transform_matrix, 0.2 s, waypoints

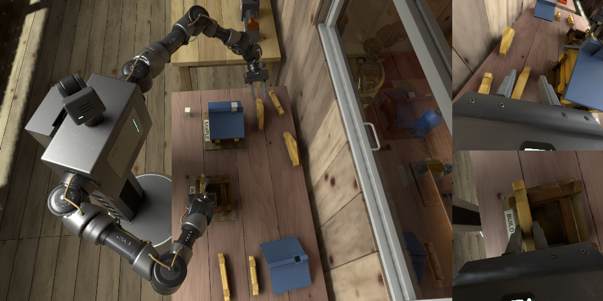R 402 -4 69, -18 48 -86, 93 36 0, 22. L 513 526 132, 42 -76 -50, -87 -49 0, 47. Base. Camera 617 -417 1428, -12 43 -90, 96 29 1
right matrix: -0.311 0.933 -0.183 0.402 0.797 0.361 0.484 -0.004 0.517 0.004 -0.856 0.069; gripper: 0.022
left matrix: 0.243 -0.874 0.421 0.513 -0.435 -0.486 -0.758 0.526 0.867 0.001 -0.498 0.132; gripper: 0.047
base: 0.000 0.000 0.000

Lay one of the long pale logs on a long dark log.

right matrix: -0.311 0.933 -0.184 0.402 0.798 0.361 0.483 -0.004 0.517 0.004 -0.856 0.068; gripper: 0.047
left matrix: 0.243 -0.874 0.420 0.513 -0.435 -0.486 -0.758 0.526 0.867 0.002 -0.498 0.132
